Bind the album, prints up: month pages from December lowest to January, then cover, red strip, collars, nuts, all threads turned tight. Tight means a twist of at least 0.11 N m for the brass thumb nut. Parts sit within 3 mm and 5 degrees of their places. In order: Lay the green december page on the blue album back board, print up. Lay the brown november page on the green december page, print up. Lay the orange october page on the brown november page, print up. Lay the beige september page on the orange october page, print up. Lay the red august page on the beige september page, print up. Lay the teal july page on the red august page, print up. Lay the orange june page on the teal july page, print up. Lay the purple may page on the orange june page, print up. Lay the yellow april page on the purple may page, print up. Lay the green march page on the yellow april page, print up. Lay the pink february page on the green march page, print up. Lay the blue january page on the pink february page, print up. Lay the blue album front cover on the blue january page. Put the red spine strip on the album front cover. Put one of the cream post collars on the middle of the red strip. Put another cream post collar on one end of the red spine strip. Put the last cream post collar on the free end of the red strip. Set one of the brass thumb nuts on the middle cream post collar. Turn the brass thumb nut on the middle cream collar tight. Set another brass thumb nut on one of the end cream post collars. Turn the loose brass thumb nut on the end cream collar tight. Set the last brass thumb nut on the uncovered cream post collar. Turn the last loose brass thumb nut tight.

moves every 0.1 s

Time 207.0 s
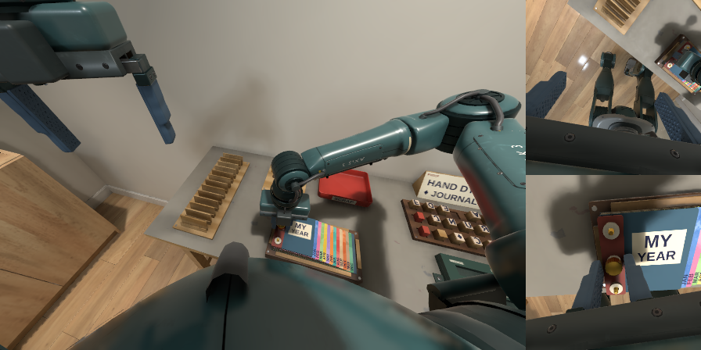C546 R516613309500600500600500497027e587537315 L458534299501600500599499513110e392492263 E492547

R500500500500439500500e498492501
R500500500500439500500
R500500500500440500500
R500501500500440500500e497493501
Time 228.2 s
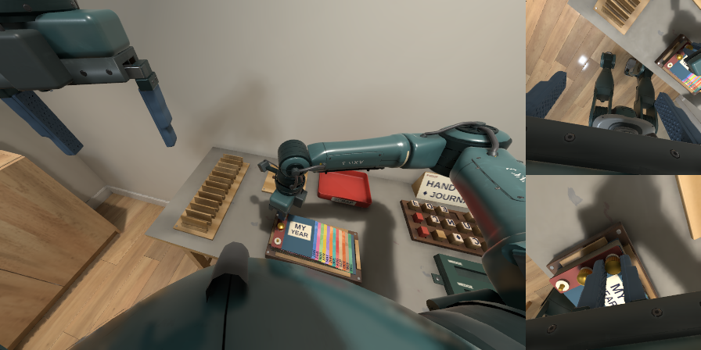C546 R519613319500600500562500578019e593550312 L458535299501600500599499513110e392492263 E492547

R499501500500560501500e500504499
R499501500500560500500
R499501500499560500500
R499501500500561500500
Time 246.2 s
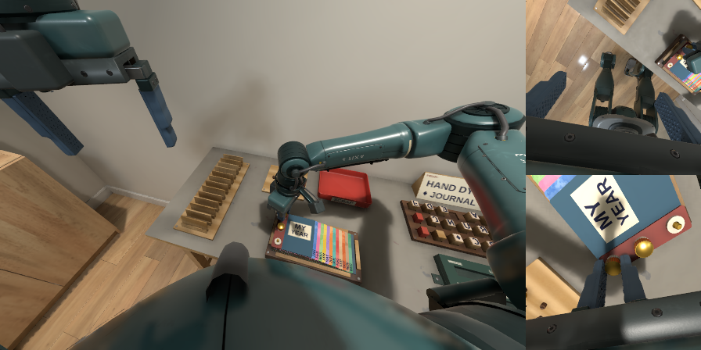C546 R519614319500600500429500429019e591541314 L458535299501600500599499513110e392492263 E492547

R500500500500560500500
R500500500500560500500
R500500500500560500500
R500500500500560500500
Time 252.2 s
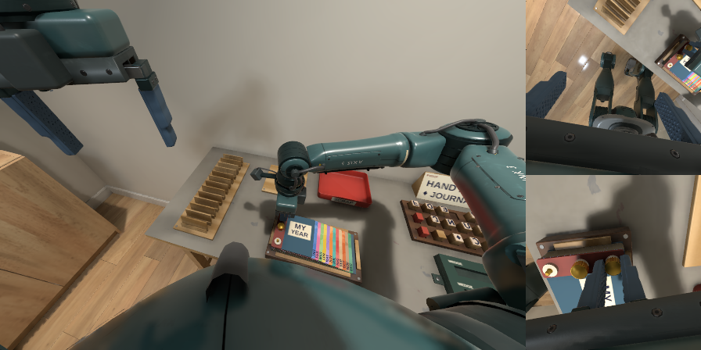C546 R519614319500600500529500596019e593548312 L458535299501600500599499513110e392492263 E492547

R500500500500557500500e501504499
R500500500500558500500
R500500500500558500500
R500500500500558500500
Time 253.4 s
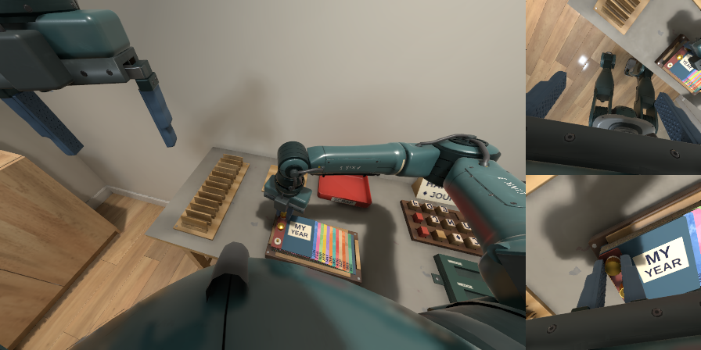C546 R519614319500600500585500447019e593555311 L458535299501600500599499513110e391492263 E492547

R499500500500542501500
R499500500500546500500e500504499
R500500500500541500500
R500500500500533500500
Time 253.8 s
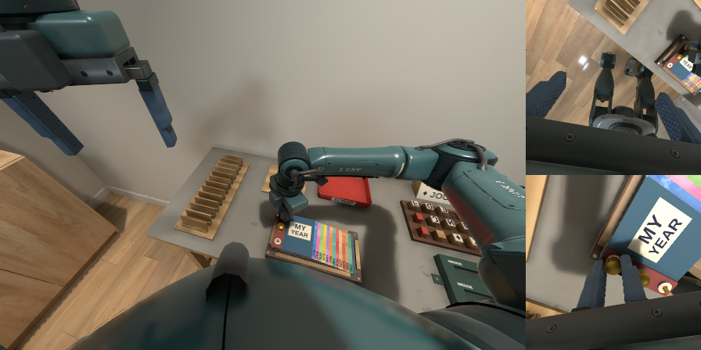C546 R519615319500600500536500407019e593557310 L458535299501600500599499513110e392492263 E492547

R500500500500525500500
R500500500500518500500
R500500500500512500500
R500500500500506500500
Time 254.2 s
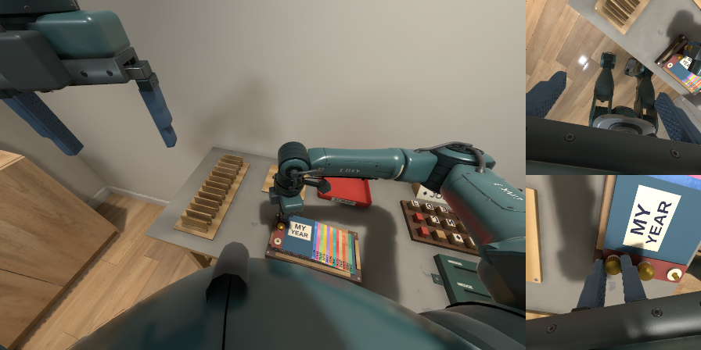C546 R519615319500600500514500401019e593558309 L458535299501600500599499513110e392492263 E492547

R500500500500502500500
hold
hold
R500500500500500500510
hold
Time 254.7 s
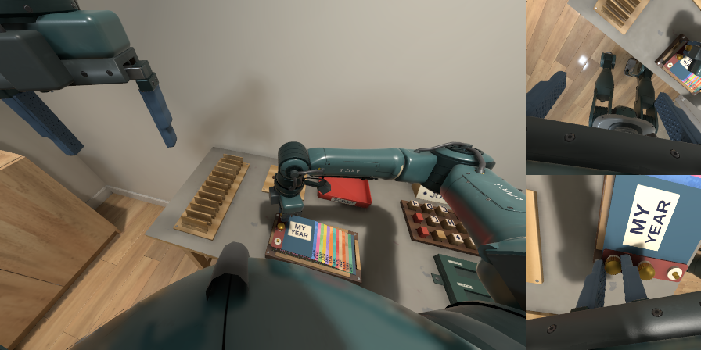C546 R519615319500600500513500401025e593559309 L458535299501600500599499513110e392492263 E492547

hold
hold
R500498500
R500493500
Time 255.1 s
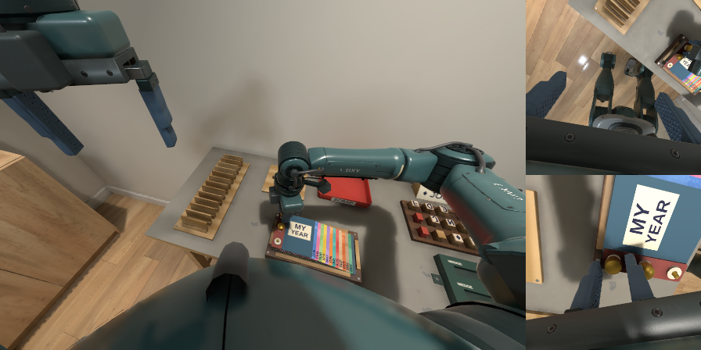C546 R519614319500600500513500401029e593559309 L458535299501600500599499513110e392492263 E492547

R501488502500495500500
R502485505500487500500
R504487510500475500500
R506493514500462500500
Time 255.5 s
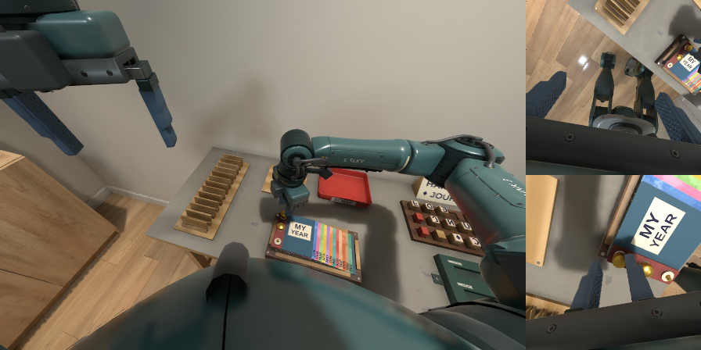C546 R520608322500600500540500408029e594555310 L458535299501600500599499513110e392492263 E492547

R506498517500454500500
R507500518500450500500e502490501
R507501518500448500500e502490501
R507501518501447500500e503492500
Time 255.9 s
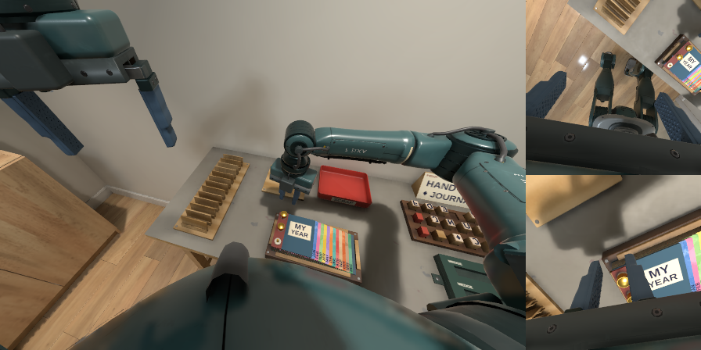C546 R523608329500600500591500459029e595551310 L458535299501600500599499513110e392492263 E492547

R507502517501447500500
R507502517500447500500
R507502518500447500500
R507502518501448500500
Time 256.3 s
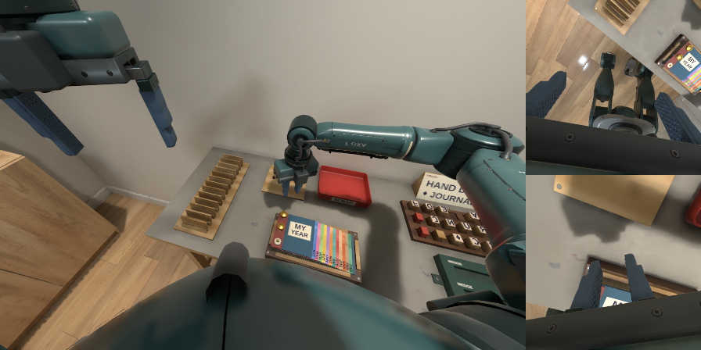C546 R527609337500600500593500536029e596549310 L458535299501600500599499513110e392492263 E492547

R507502517501448500500
R507502517500447500500
R507502517500447500500
R507502518500447500500
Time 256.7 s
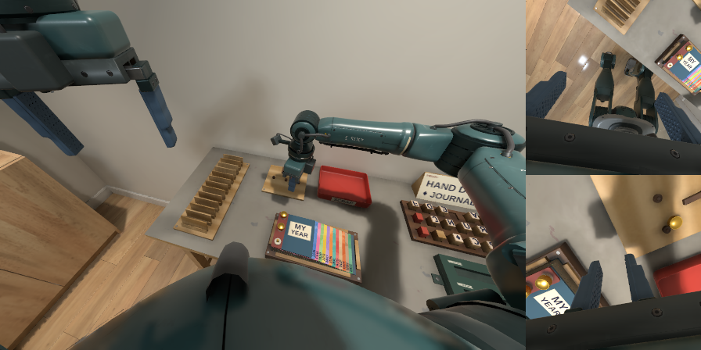C546 R530610344500600500540500591029e596548310 L458535299501600500599499513110e392492263 E492547

R507501518500447500500
R507501517500448500500
R507502517501448500500e498494502
R507502518501447500500
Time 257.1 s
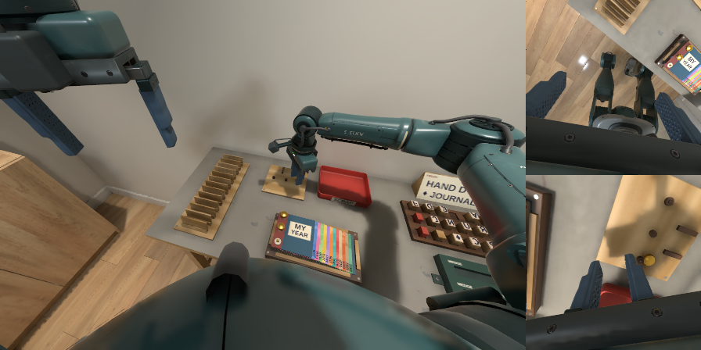C546 R533611352500600500464500593029e595547311 L458535299501600500599499513110e392492263 E492547

R506503518500448500500
R507505519500447500500
R508508520500448500500
R509512522500448500500
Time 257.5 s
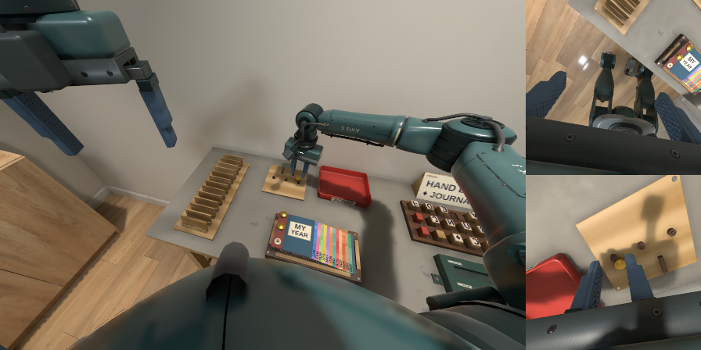C546 R536614360500600499409500542029e592547312 L458535299501600500599499513110e392492263 E492547

R508515521500454500500
R507516517501464500500
R504513511501476500500
R502509505500488500500
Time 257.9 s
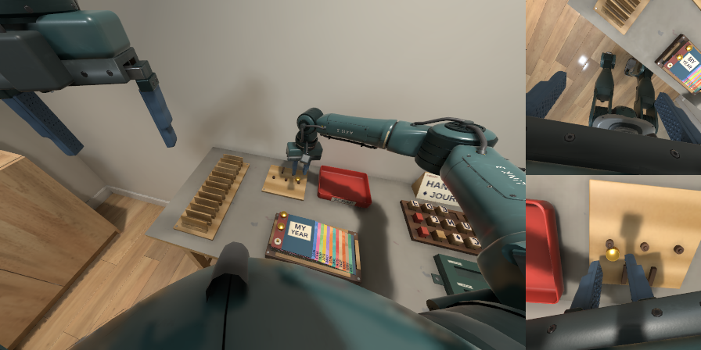C546 R539620367500600500400500496029e589549314 L458535299501600500599499513110e392492263 E492547

R501505501
hold
R500501500
hold
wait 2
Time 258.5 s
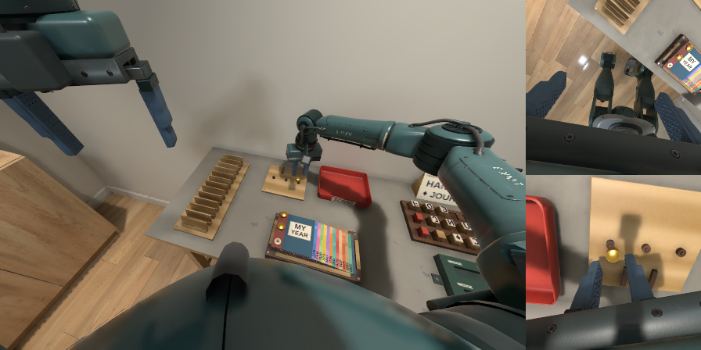C546 R539621367500600500400500495029e589550314 L458535299501600500599499513110e392492263 E492547

R500503500
R500507500
R500510500
R501512501
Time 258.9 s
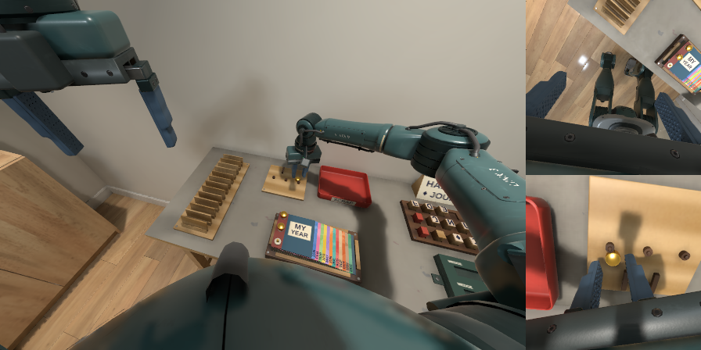C546 R539624367500600499400500495029e588551314 L458535299501600500599499513110e392492263 E492547

R501513501
R500512500
R500509500
R500506500
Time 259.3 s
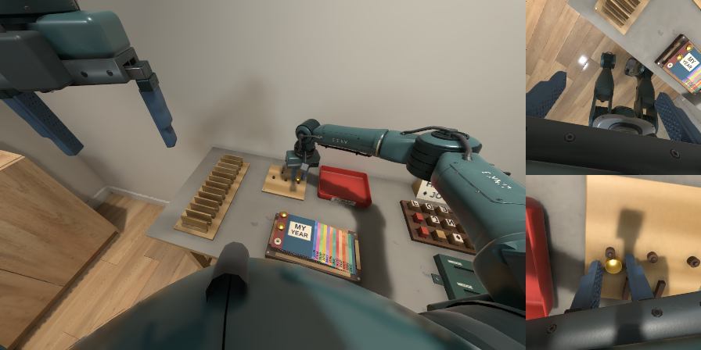C546 R539629367500600500400500495029e587554314 L458535299501600500599499513110e392492263 E492547

hold
hold
R500500500501500500483
hold
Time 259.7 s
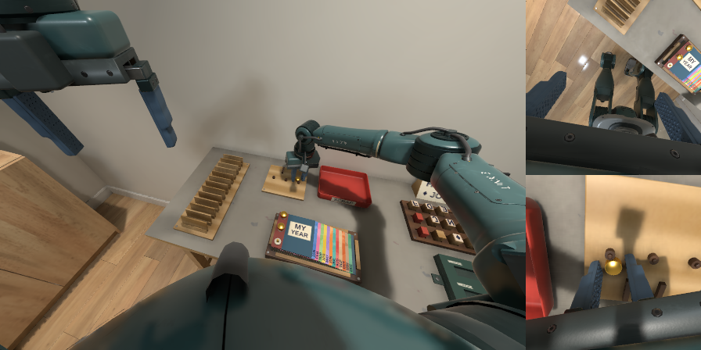C546 R539629367500600500400500495025e587554314 L458535299501600500599499513110e392492263 E492547

hold
hold
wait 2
R500495500499500500492
R499489499499499500500
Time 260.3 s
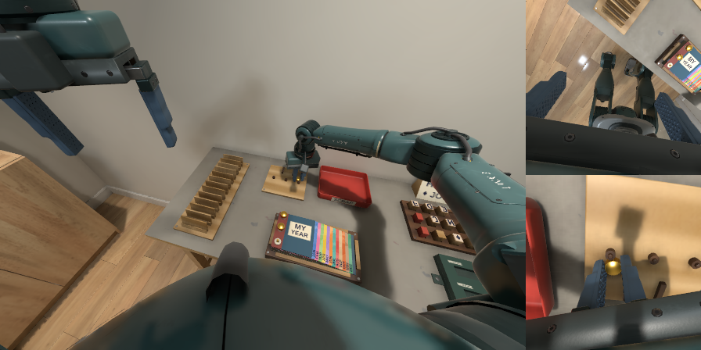C546 R539629367500600500400500495019e587554313 L458535299501600500599499513110e392492263 E492547

R497480494500496500500
R495473487500492500500
R491469477500487500500
R488469469500482500500
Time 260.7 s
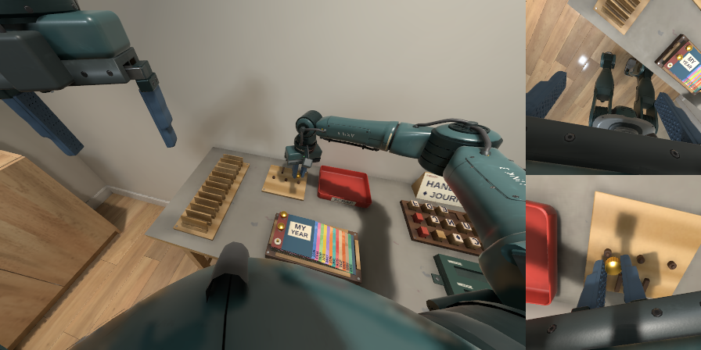C546 R537618361500600500401500483019e591549313 L458535299501600500599499513110e392492263 E492547

R485475461500477500500
R483482457499474500500
R481487453499472499500
R481491452499471500500e501494500
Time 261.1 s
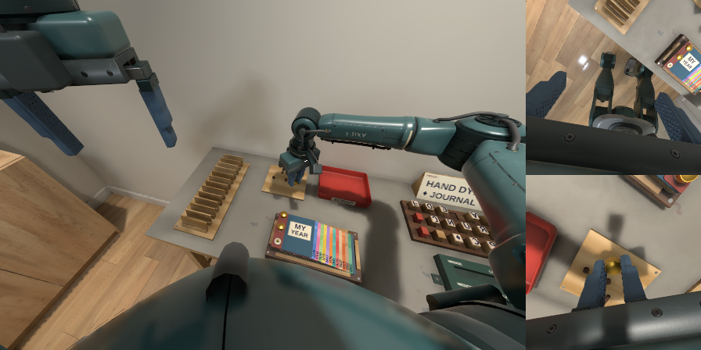C546 R529609343500600500415500448019e596545311 L458535299501600500599499513110e391492263 E492547

R481493451500470500500e499494501
R481492452500471500500e495495503
R480492452499471500500
R480494451499472500500
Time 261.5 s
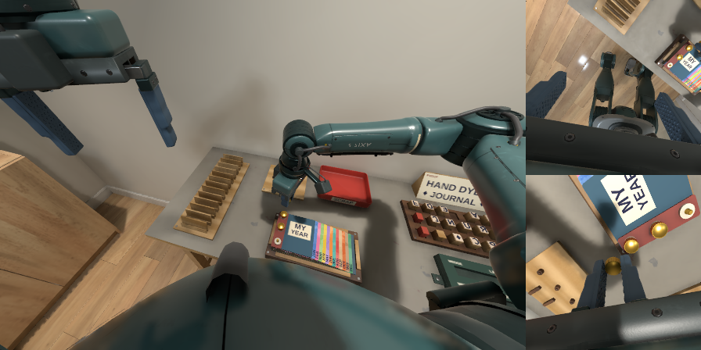C546 R520605322500600501446501416019e594542312 L458535299501600500599499513110e392492263 E492547

R481497453499474500500
R482500455499477500500
R485505463499483500500
R489508474500489500500
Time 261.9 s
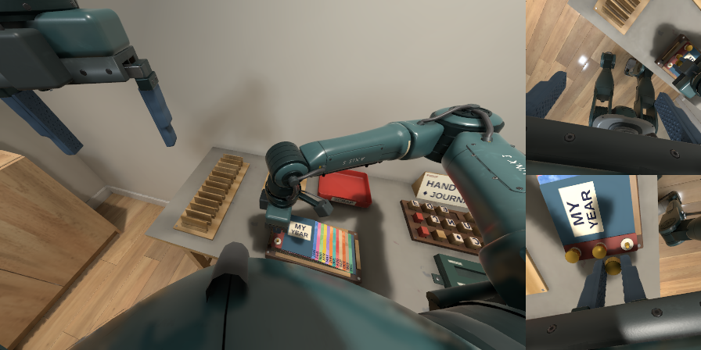C546 R513605304500600500477500403019e586543316 L458535299501600500599499513110e392492263 E492547

R494507486500494500500
R498506495
hold
R500501500
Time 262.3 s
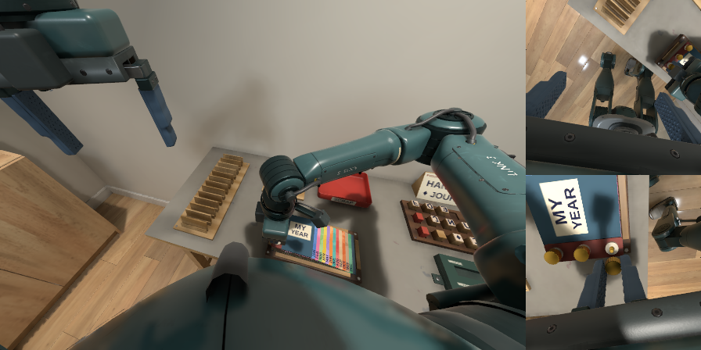C546 R511608300500600500482500402019e583545316 L458535299501600500599499513110e392492263 E492547

R500500500
hold
hold
R502502500500496500500
R504505500500492500500
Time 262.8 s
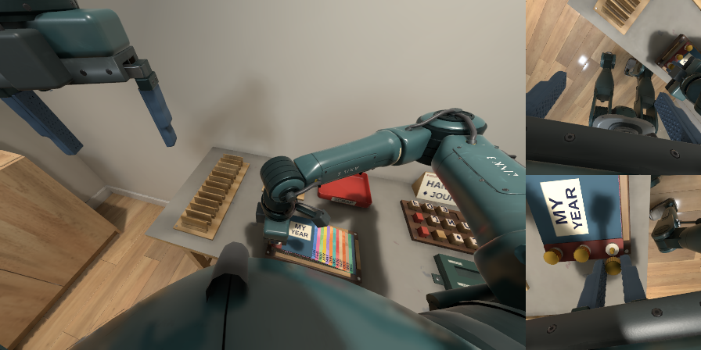C546 R512609300500600500486500401019e584545316 L458535299501600500599499513110e392492263 E492547

R505508499500489500500
R505509499500489500500
R504508500500493500500
R502507500500497500500
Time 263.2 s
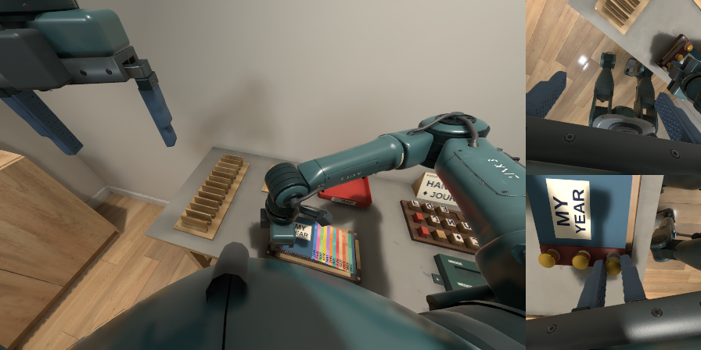C546 R513612300500600500498500400019e585547316 L458535299501600500599499513110e392492263 E492547

R500505500
R500503500
R500502500
hold
hold
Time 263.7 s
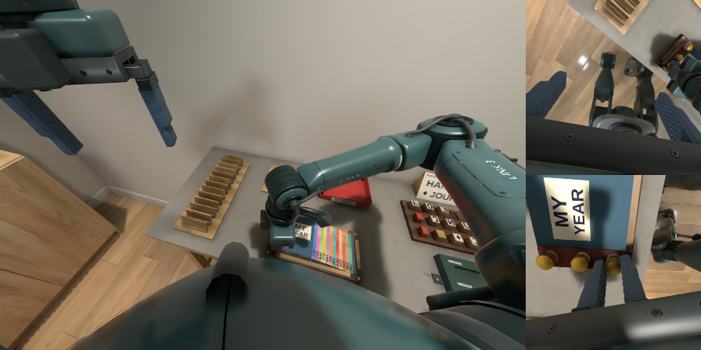C546 R513613300500600500499500400019e585547316 L458535299501600500599499513110e392492263 E492547

R500501500500525500500
R500501500500550500500
R500501500500560500500
R500501500500560500500
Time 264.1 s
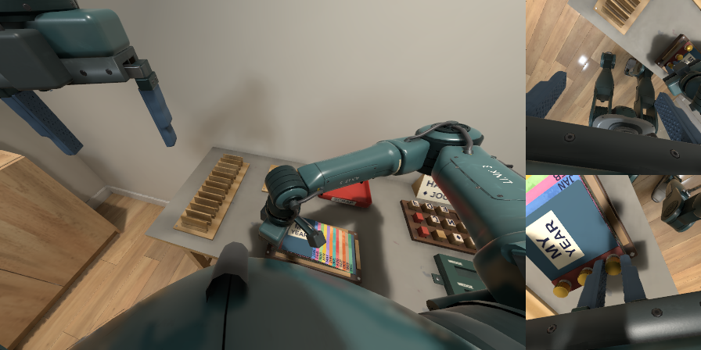C546 R513613300500600500435500424019e586550315 L458535299501600500599499513110e392492263 E492547

R500501500500561500500e502508498
R500501500500561500500
R500501500500562500500
R500501500500561500500
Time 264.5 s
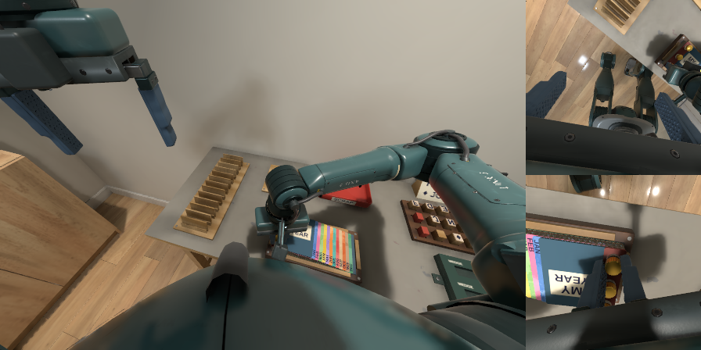C546 R513613300500600500400500503019e586554314 L458535299501600500599499513110e392492263 E492547

R500501500500561500500
R500501500500561500500
R500501500500561500500
R500501500500561500500
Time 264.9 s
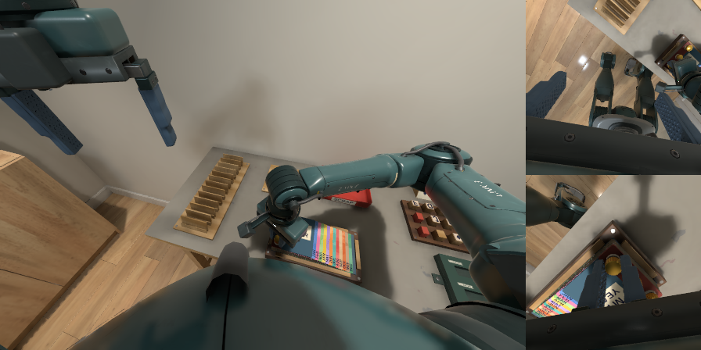C546 R513613300500600500440500580019e587560312 L458535299501600500599499513110e392492263 E492547

R500501500500560500500
R499501500500561500500
R499501500499561500500
R499501500500561500500
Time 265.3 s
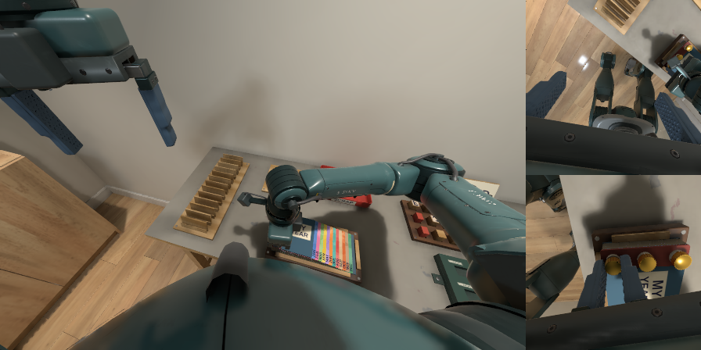C546 R513613300500600500526500597019e587565310 L458535299501600500599499513110e392492263 E492547

R499501500500561500500
R499501500500561501500
R499501500500561501500e500510494
R500501500500560500500e500500499
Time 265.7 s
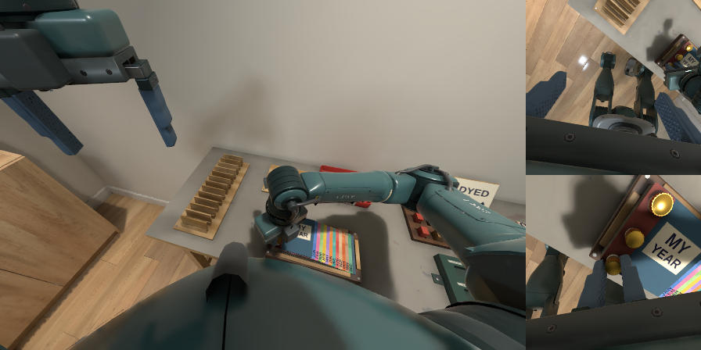C546 R513614300500600500592500540019e587571307 L458535299501600500599499513110e392492263 E492547

R499501500499561500500e500500500
R499501500499561500500e500499501
R499501500500561500500
R499501500500560500500
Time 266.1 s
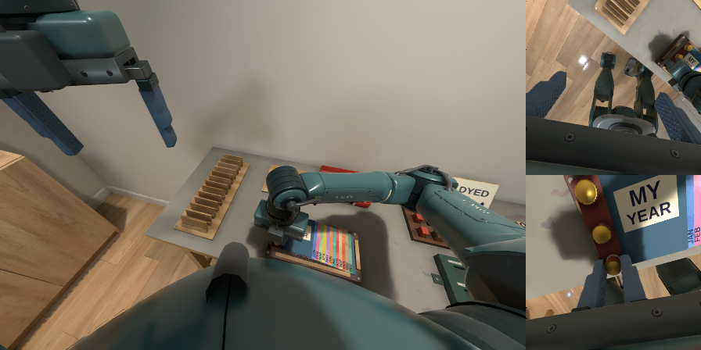C546 R513614300500600500588500453019e586571307 L458535299501600500599499513110e391492263 E492547

R499500500500560500500e499513494
R499500500500556500500
R499500500500536501500
hold
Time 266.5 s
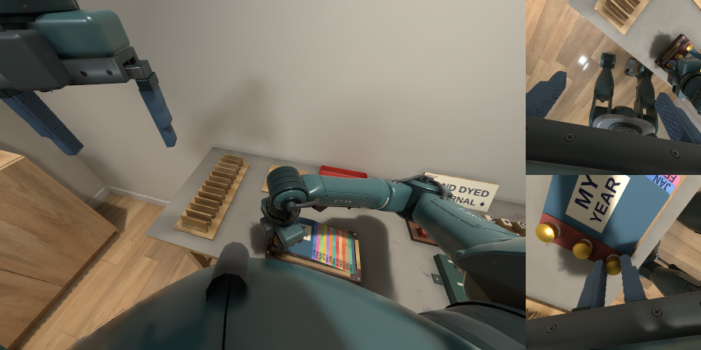C546 R514614300500600500541500409019e586576305 L458535299501600500599499513110e391492263 E492547

R499500500500502500500
hold
hold
R499500500500500501510
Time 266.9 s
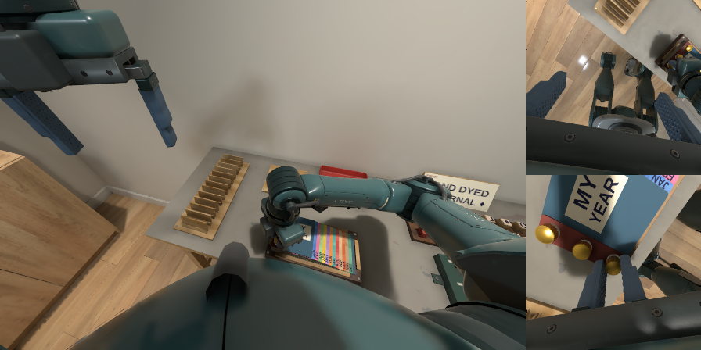C546 R514614300500600500541500409019e586576305 L458535299501600500599499513110e391492263 E492547

R499500500500500501508
hold
hold
R500500500500495500500
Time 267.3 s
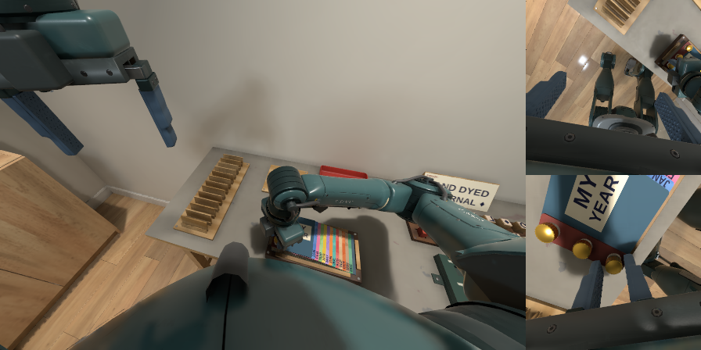C546 R513614300500600500542501409027e586576304 L458535299501600500599499513110e392492263 E492547

R500501500500475500500
R500501500500453500500
R501500500500442500500
R501499500500439500500
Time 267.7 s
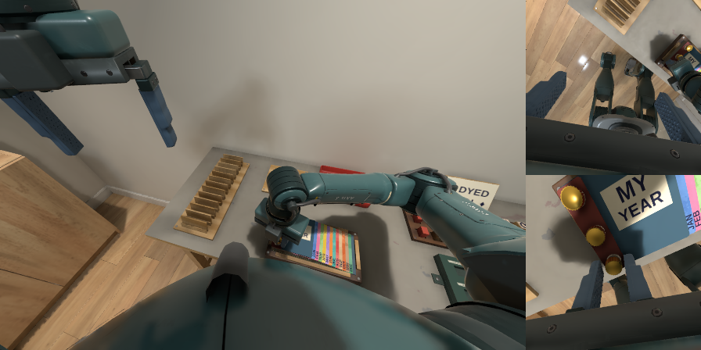C546 R513614300500600500590500456027e587572307 L458535299501600500599499513110e392492263 E492547

R500500500501440500500
R500500500501440500500
R500500500500440500500
R500500500500439500500
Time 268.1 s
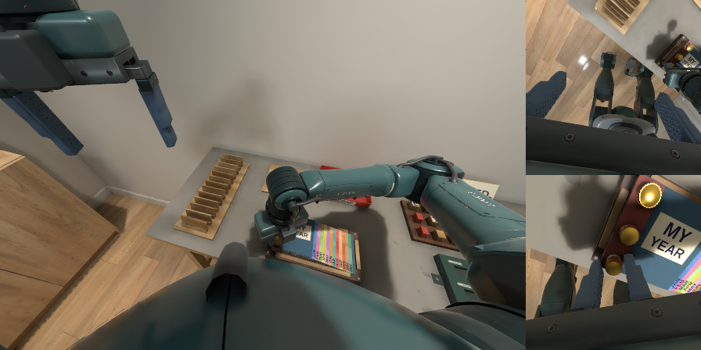C546 R513614300500600500590500544027e587566309 L458535299501600500599499513110e392492263 E492547

R500500500500440500500
R500500500500440500500e500484506
R500500500500440500500
R500500500500440500500
